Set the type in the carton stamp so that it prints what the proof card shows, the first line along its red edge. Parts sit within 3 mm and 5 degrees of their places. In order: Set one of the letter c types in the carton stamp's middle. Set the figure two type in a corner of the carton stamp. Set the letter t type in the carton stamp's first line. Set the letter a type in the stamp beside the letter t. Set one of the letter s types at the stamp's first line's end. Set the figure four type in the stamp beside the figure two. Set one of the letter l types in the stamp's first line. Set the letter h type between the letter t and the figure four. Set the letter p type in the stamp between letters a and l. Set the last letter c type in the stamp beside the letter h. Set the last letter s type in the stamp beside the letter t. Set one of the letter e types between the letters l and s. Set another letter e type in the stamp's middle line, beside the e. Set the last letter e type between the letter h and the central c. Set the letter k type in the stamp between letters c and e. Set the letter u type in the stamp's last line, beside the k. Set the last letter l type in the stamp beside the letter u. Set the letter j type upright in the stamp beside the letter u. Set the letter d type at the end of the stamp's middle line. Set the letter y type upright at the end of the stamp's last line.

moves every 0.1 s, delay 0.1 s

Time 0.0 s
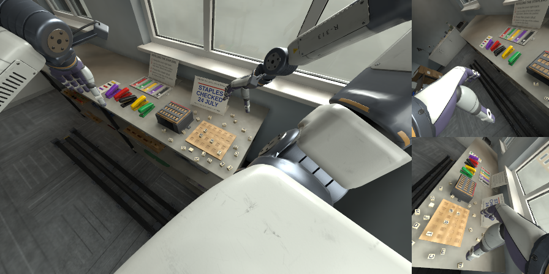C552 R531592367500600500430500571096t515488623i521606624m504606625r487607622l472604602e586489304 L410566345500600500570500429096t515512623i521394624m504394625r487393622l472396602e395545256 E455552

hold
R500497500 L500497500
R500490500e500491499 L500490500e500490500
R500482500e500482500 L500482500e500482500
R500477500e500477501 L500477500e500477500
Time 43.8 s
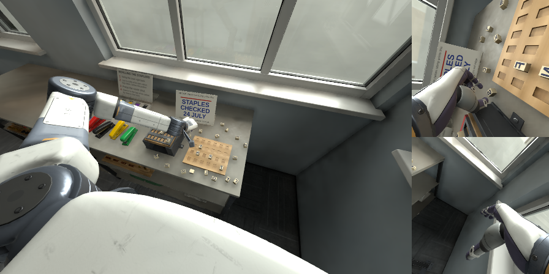C553 R636592257500600500538500593096t515488623i521606624m504606625r487607622l472604602e600488181 L474657377472591529427500431012t515473624i515435625m506457574r490460566l479461559e406561331 E522553

L500514500t500502501i500498501m500500501r500500501l500500501
L500510500t500501500
L500505500t500501501
Lm500500501
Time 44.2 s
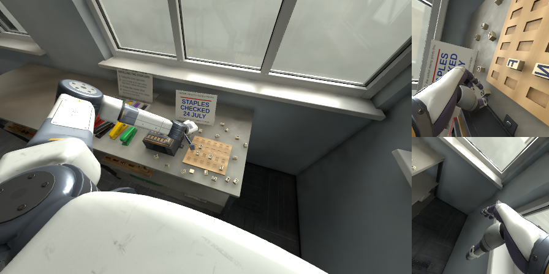C553 R636592257500600500538500593096t515488623i521606624m504606625r487607622l472604602e600488181 L474662378472591529427500431012t515472624i515435626m506456573r490460565l478461559e408564331 E522553

hold
hold
Lt500494500i500506500
hold
Lt500494500i500507500
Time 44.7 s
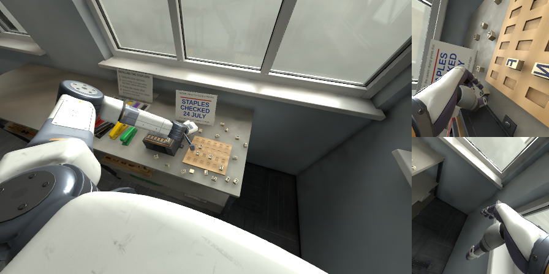C553 R636592256500600500538500593096t515488623i521606624m504606625r487607622l472604602e600488181 L474663377472591529427500431010t515471625i515435626m506457574r490460566l478461559e408565331 E522553

Li501505500
Lt500495498i501506498m500500499
Lt500494497i501507497m500500497r500500497l501500498
L500499500t501491497i501508497
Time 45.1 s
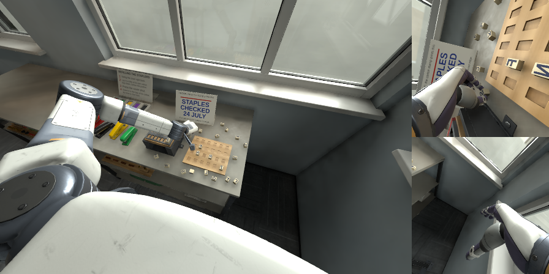C553 R636592257500600500538500593096t515488623i521606624m504606625r487607622l472604602e600488181 L474663377472591529427500431004t515467625i516440626m506456574r490460566l478461559e408565331 E522553

L500490500t501491498i501508498m500500497r500500497l501500497
L499478500m500500497r500500497
L496463501m500500497l500500498e486477495
L492452501500501500500
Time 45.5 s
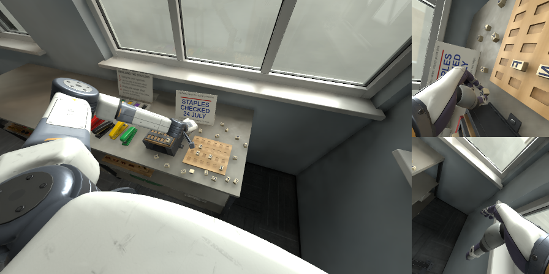C553 R636592256500600500538500593096t515488623i521606624m504606625r487607622l472604602e600488181 L474657377472591529427500431004t515467624i516440626m506456570r490460562l479461556e406562331 E522553

L483447501m500500497r500499498l500499498e468476480
L474451501500503500500
L466463502499512501500
L464477502499521501500e461491462
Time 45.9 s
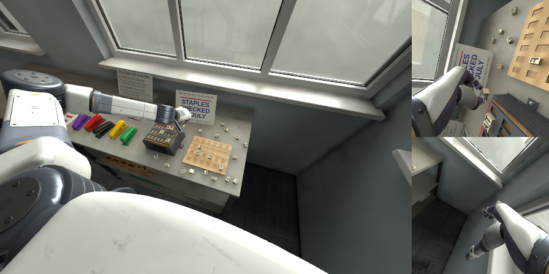C553 R636592257500600500538500593096t515488623i521606624m504606625r487607622l472604602e600488181 L466637378473591531425500434004t515467625i516440626m507456567r490459560l479460554e394553323 E522553

L470489502500521500500
L478496502500518499500
L483498501500516500500
L483499501500515500500
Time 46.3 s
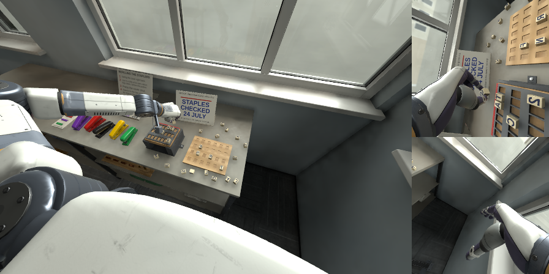C553 R636592257500600500538500593096t515488623i521606624m504606625r487607622l472604602e600488181 L455632379483592536409500457004t515467625i516440626m507456567r490459559l479460554e382550311 E522553

L483500501500515500500
L482500502500514500500
L482500501500515501500
L482501501500515501500
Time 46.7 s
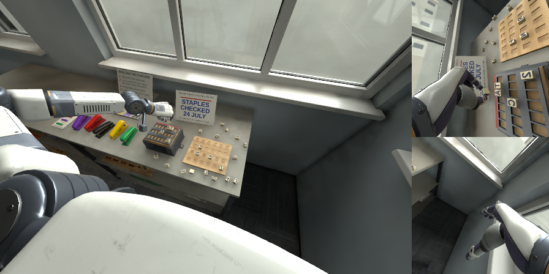C553 R636592257500600500538500593096t515488623i521606624m504606625r487607622l472604602e600488181 L449632379490591539403500474004t515467625i516440626m507456567r490459559l479460554e378549306 E522553

Re500501500 L483501501500516500500e495509492
L483501501500516500500e497508493
L482501501500516500500e499505496
L476503502500520500500e501503500
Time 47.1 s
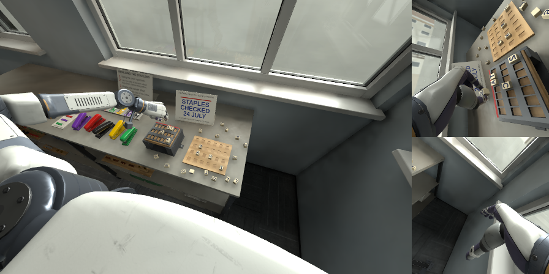C553 R636592257500600500538500593096t515488623i521606624m504606625r487607622l472604602e600488181 L441632380499591541400499499004t515467625i516440626m507456567r490459559l479460554e376551303 E522553

L466506502500525500500e504503505
L469508503500523499500e506503508
L481510503500515499500e507503509
L493510501500507500500
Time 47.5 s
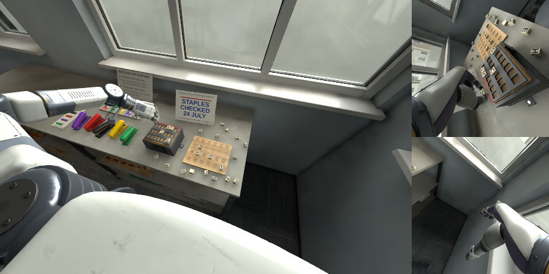C553 R636591257500600500538500593096t515488623i521606624m504606625r487607622l472604602e600488181 L430634381512591539404500528004t515467625i516440626m507456567r490459559l479460554e377552304 E522553

L498505500
hold
hold
L500505500
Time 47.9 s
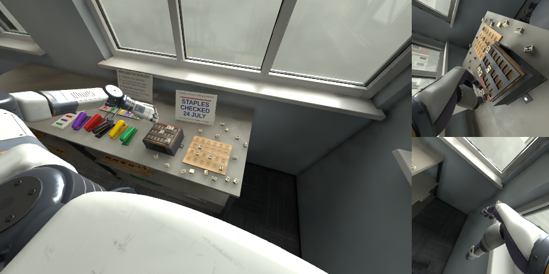C553 R636592256500600500538500593096t515488623i521606624m504606625r487607622l472604602e599488181 L429636381513591539405500532004t515467625i516440626m507456567r490459559l479460554e378553306 E522553

L500510500
L500510500
L500508500
L500505500
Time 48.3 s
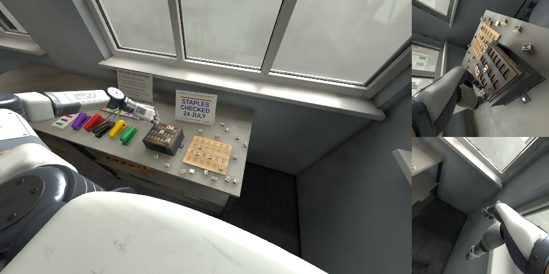C553 R636592256500600500538500593096t515488623i521606624m504606625r487607622l472604602e599488181 L429640381513591539405500532004t515467625i516440626m507456567r490459559l479460554e379554307 E522553

L500504500
L500504500
L500506500
hold
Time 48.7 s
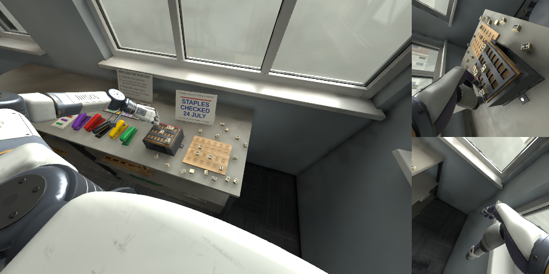C553 R636592257500600500538500593096t515488623i521606624m504606625r487607622l472604602e599488181 L429642381513591539405500531004t515467625i515440626m507456567r490459559l479460554e379554307 E522553

hold
hold
Lt501494499i501506499
Lt500498500i500502500
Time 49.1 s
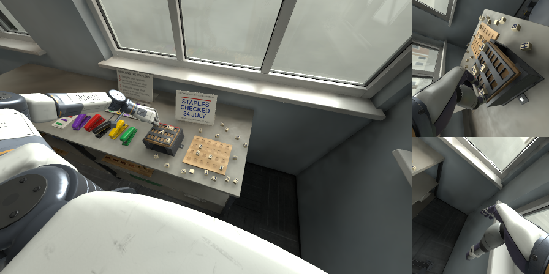C553 R636592257500600500538500593096t515488623i521606624m504606625r487607622l472604602e599488181 L429642381513591539405500531004t515467625i515440626m507456567r490459559l479460554e380554308 E522553

Lt500501500i500499500
L500500500t500503499i500497499
Lt500505499i499495499
Lt500506499i499493499m500500502r500500502l500500502
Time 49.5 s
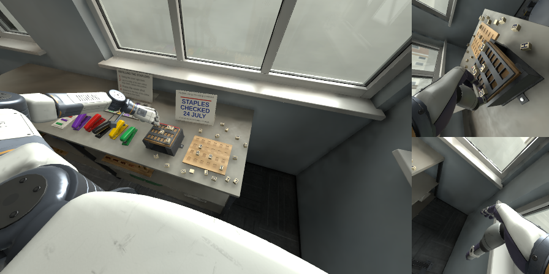C553 R636592256500600500538500593096t515488623i521606624m504606625r487607622l472604602e599488181 L429642381513591539405500531007t515469624i516438626m507456566r490459559l479460554e380554308 E522553

Lt500503500i499496500m500499504r500500504l500500503
Li500499500
Lt500499500m500499503r499500503
Lr500500502l500500502
